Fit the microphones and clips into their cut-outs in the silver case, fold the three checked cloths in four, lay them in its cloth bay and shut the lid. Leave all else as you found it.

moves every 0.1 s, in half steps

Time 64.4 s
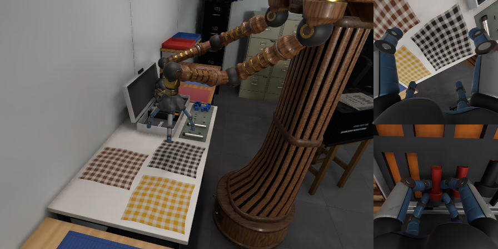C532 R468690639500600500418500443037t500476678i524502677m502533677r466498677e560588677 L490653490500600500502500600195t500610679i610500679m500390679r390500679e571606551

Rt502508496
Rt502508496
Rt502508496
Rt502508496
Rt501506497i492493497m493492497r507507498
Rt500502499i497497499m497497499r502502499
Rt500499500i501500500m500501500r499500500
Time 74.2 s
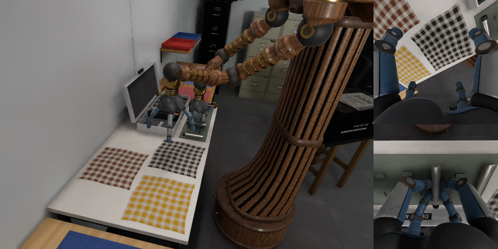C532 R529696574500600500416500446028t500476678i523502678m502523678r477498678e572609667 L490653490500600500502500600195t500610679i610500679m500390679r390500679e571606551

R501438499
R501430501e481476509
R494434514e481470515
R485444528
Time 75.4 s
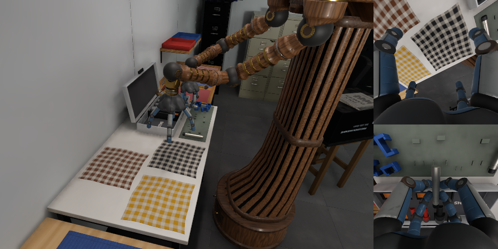C532 R513677601500600500416500445028t500476678i523502678m502523678r477499678e574594685 L490653490500600500502500600195t500610679i610500679m500390679r390500679e571606551

R467498561
R467496561501500501500
R467496561
R465496560e499480517
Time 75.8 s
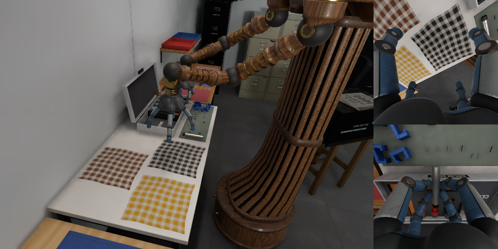C532 R505677615500600500416500445028t500476678i523502678m502523678r477499678e577591689 L490653490500600500502500600195t500610679i610500679m500390679r390500679e571606551

R465498560e497478514
R467498561
R467496561
R467496561
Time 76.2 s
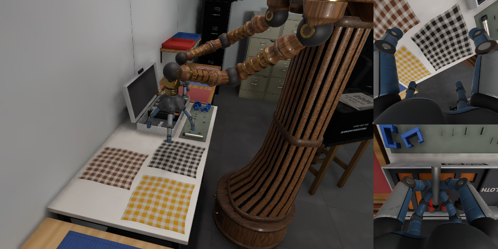C532 R497677629500600500416500445028t500476678i523502678m502523678r477499678e577587693 L490653490500600500502500600195t500610679i610500679m500390679r390500679e571606551

R465496562
R465498560
R465496560t501508496m492492496r509508495e490484504
R465496560e487482504
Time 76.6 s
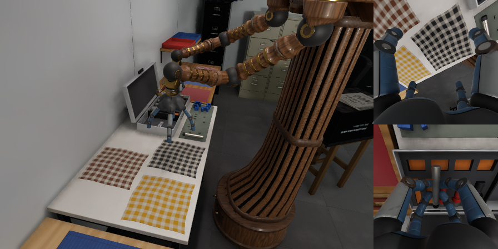C532 R489677643500600500416500445028t500476678i523502678m502523678r477499678e577584694 L490653490500600500502500600195t500610679i610500679m500390679r390500679e571606551

R467496561e486484500
R467498561
R468508557
R471520551
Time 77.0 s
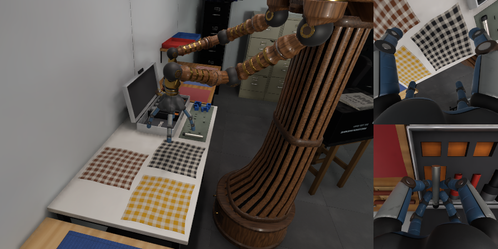C532 R481678657500600499416500445028t500476678i523502678m502523678r477499678e575581694 L490653490500600500502500600195t500610679i610500679m500390679r390500679e571606551

R482532533
R492538515
R500532503
R501520499
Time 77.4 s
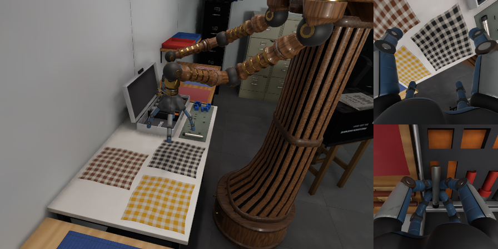C532 R478686662500600500416500446028t500476678i523502678m502523678r477499678e574584692 L490653490500600500502500600195t500610679i610500679m500390679r390500679e571606551

R503508497501498501500e492500494
hold
R503496497501500501500
hold
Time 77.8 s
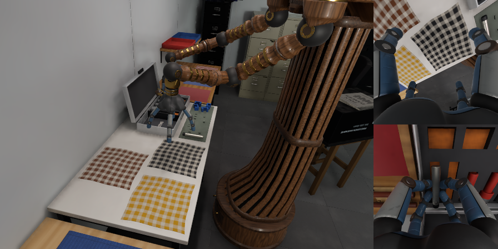C532 R478687662500600500417500445028t500476678i523502678m502523678r477499678e573584692 L490653490500600500502500600195t500610679i610500679m500390679r390500679e571606551

hold
R501498499
hold
R503500497
